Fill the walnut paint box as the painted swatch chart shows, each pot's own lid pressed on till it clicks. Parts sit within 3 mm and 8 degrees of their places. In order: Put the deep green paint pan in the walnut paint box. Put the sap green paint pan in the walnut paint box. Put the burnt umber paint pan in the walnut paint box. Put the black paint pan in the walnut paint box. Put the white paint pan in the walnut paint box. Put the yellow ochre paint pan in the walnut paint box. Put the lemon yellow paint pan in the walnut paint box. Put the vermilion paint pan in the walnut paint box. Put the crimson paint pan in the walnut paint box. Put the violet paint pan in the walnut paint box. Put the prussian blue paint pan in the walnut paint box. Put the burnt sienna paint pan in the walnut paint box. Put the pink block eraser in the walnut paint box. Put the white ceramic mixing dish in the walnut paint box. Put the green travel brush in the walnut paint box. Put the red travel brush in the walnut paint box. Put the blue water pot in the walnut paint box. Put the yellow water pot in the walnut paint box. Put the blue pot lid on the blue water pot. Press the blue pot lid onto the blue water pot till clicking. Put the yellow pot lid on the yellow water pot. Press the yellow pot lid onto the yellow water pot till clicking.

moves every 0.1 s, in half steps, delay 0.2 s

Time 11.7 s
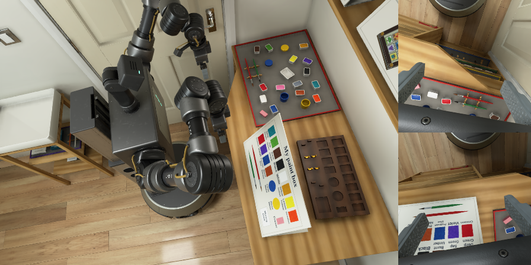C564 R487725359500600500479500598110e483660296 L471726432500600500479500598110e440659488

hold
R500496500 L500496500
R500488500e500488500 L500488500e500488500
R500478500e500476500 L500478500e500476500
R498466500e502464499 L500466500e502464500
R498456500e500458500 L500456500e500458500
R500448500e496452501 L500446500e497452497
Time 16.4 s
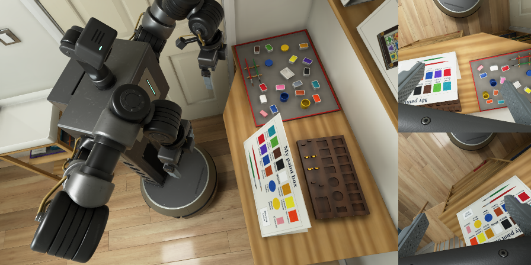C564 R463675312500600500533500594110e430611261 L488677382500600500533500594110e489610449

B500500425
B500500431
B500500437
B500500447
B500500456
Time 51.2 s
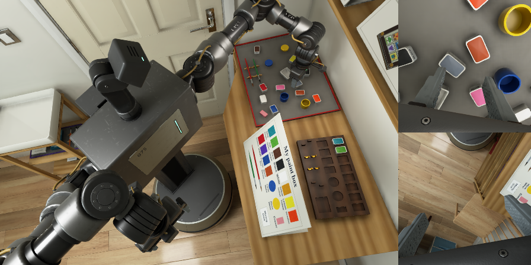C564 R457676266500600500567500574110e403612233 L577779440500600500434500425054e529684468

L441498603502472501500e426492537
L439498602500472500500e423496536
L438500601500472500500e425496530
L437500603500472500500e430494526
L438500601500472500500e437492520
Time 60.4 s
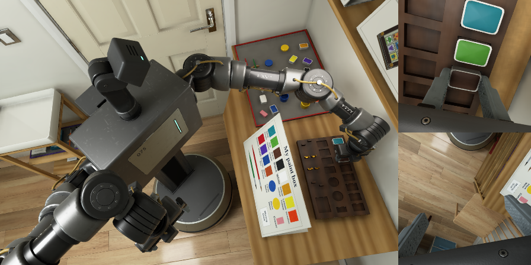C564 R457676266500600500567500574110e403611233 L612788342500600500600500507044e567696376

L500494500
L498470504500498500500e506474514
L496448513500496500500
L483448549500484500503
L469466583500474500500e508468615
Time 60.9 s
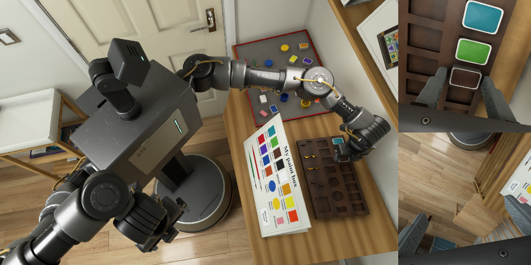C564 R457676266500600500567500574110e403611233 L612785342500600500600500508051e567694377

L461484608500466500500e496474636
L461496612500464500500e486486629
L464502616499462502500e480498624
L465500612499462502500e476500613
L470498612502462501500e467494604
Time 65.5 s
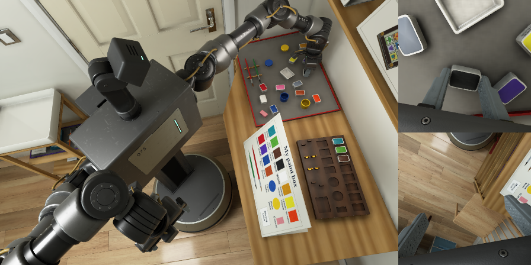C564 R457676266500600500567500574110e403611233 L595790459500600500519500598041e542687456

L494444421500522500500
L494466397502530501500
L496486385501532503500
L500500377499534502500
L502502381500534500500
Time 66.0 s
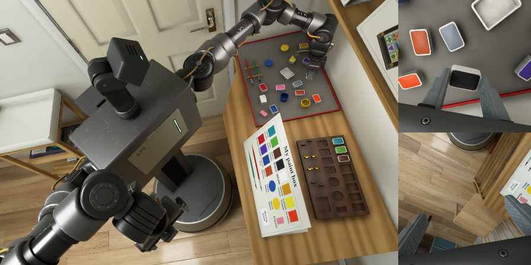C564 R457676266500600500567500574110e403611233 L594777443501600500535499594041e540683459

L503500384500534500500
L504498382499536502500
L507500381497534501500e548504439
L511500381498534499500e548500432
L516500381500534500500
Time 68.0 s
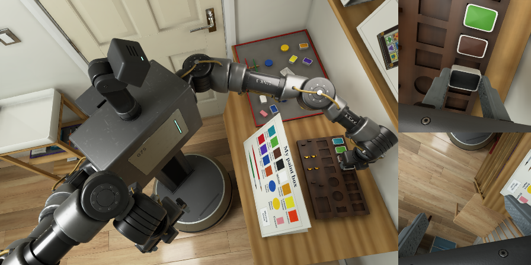C564 R457676265500600500567500574110e403611233 L612781332499600500600501507041e565690365

hold
hold
L500508500
L499518502
L499524502
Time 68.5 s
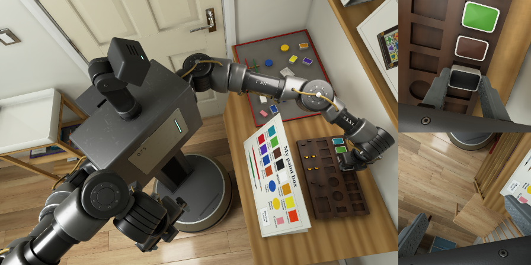C564 R457676266500600500567500574110e403611233 L613784332500600500600500507041e565693365

L502520501
hold
L500504500
hold
hold
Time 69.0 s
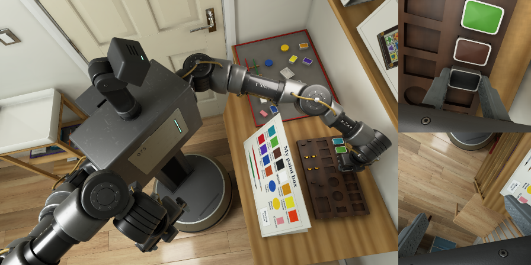C564 R457676266500600500567500574110e403611233 L613788332500600500600500507041e564696363

L500502500500500500510
hold
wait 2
L500494500
L498472504500502500500
L493452510500504500500
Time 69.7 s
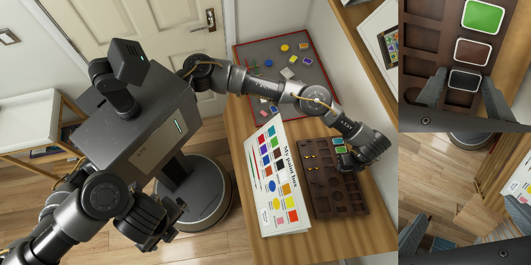C564 R457676266500600500567500574110e403611233 L613788332500600500600500507051e564696363

L472452535499516502500
L451464560497528501503
L436480580496536500500
L432492585495538502500e503480640
L430498584496538503500e494486622
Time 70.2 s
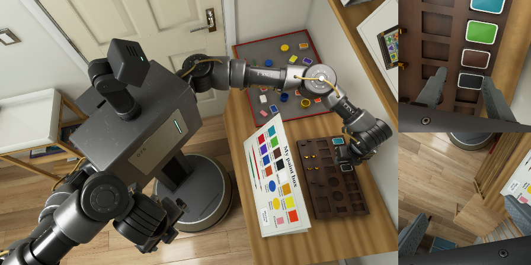C564 R457676265500600500567500574110e403611233 L608780338500600499600500496054e568688380

L428500583496540503500e485490617
L431500582496540503500e481492608
L430500584496540503500e477492602
L430500584496538503500
L429500586496538503500
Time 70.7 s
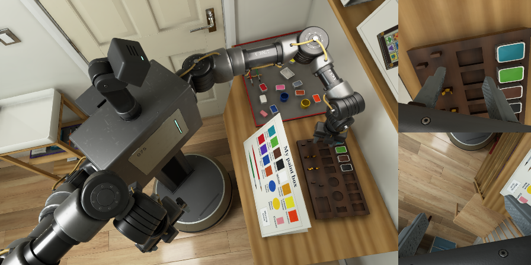C564 R457676266500600500567500574110e403611233 L591778359499600496593500463054e567684412

L432502585497538505500
L432500585498540504500
L431500582498540504500
L431500582498538504500
L433500583497538505500
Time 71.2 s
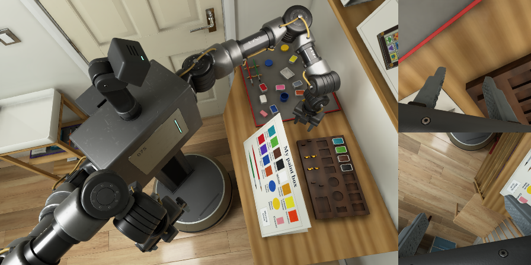C564 R457676266500600500567500574110e403611233 L573779381495600494575500434054e557684436

L430498584497538505500
L429498586498540504500
L433500583498538504500
L433500583498538504500
L433500583500538504500e422500560
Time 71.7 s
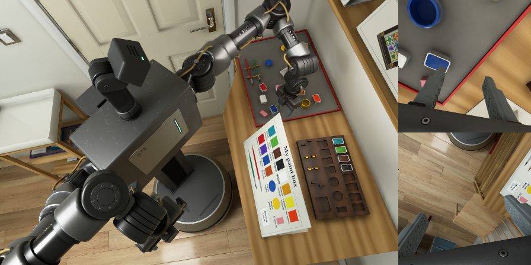C564 R457676266500600500567500574110e403611233 L555778402490599495548500412054e541685457

L438500577500536504500e431494551
L446502565498530504500e442488541
L466514543499520502500
L485524517
L497520505502502501500
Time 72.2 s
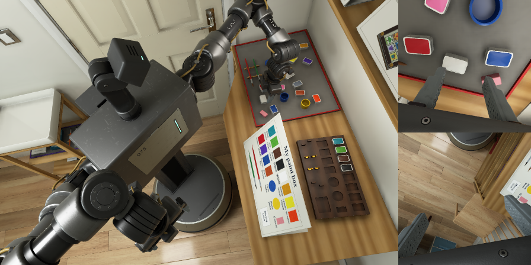C564 R457676266500600500567500574110e403611233 L539779422486599497518500402054e523683471

L500508500
hold
L498500499
L500502500
L500518500
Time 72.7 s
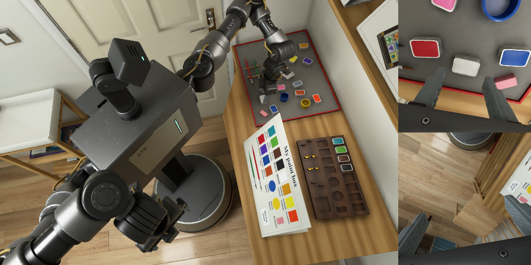C564 R457676266500600500567500574110e403611233 L537782425485599498514500401054e523683472

L501536498
L502540501
L502534501
L500518500
L498506499
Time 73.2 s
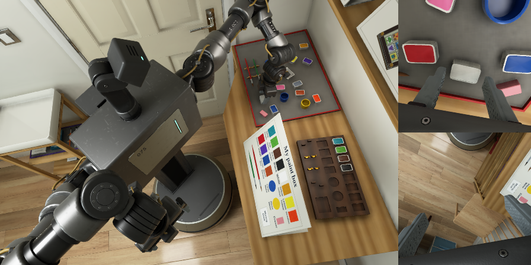C564 R457676266500600500567500574110e403611233 L537788425485599498514501401054e526684470

hold
L500500500500500500494
hold
hold
L500500500500500500494
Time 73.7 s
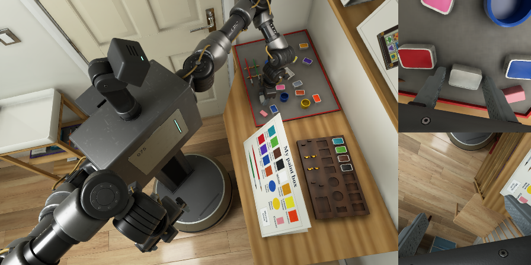C564 R457676266500600500567500574110e403611233 L537790425485599498514500401054e527684469

L500498500500500500494
L500498500500500500494
L500500500500500500494
hold
L500500500500500500494
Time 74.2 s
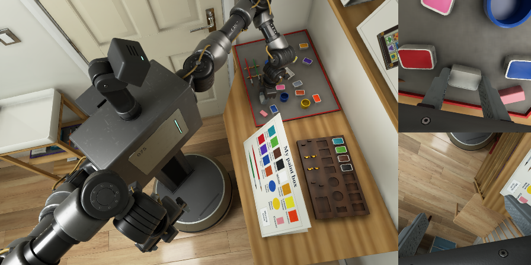C564 R457676266500600500567500574110e403611233 L538790425485599498514500401042e527684469

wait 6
L501472498
L508446493500498500500
L529436472500486500500
L556446449500474500500
L575466428500466500500
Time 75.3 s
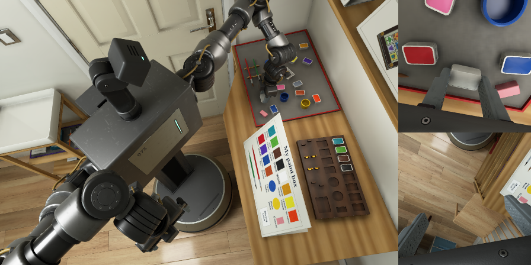C564 R457676266500600500567500574110e403611233 L538785424485599498514500401041e525683470

L583488420500464500500
L586498415500462500500
L581500415500460500500
L580500412500460500500
L576500412500460500500
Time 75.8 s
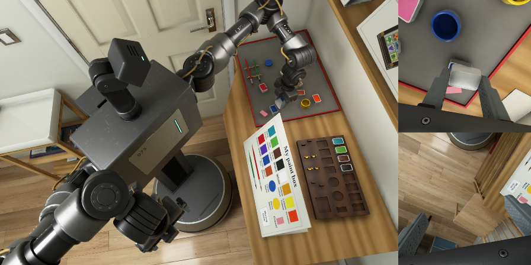C564 R457676266500600500567500574110e403611233 L556778407486599494541500409041e539684460

L575500410501460498500e560500422
L573500409501460498500e555496418
L574498407499462497500
L571500405498460499500
L569500404500460500500
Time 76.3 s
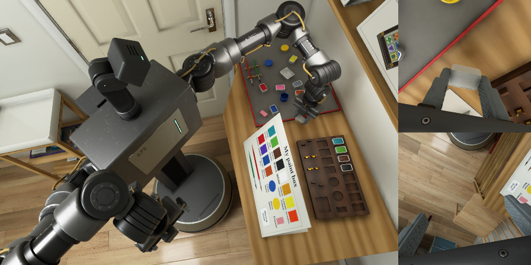C564 R457676266500600500567500574110e403611233 L576778384489599490571500430041e555685440

L565498403500460500500
L563498402501462498500
L562500399501460498500
L559500397501460498500e519504392
L556500398499462497500
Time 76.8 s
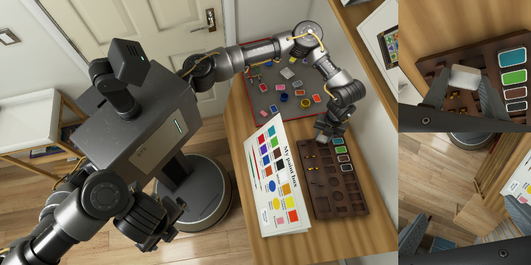C564 R457676266500600500567500574110e403611233 L594778360493599486591501459041e565687416

L557498397499462497500
L553500397500460500500
L545502406501464498500
L537510420501470498500
L523524453501482498500
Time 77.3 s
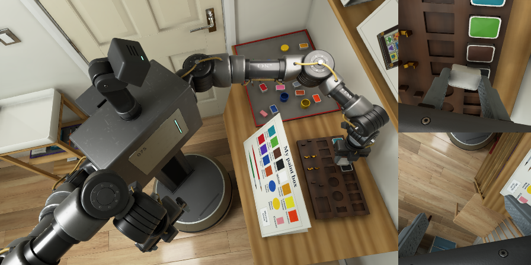C564 R457676266500600500567500574110e403611233 L608778333498599485600501493041e569690385

L509534482
L503526499
L501512503
hold
hold
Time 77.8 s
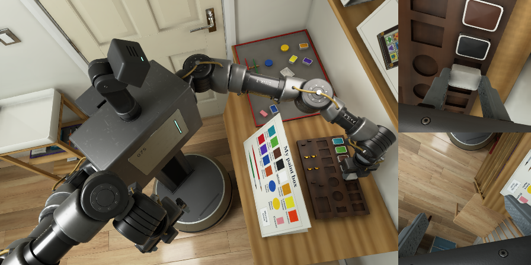C564 R457676266500600500567500574110e403611233 L613783322501599485600500507041e565695366

L500508500
L500518500
L500522500
L498520499
L498512499
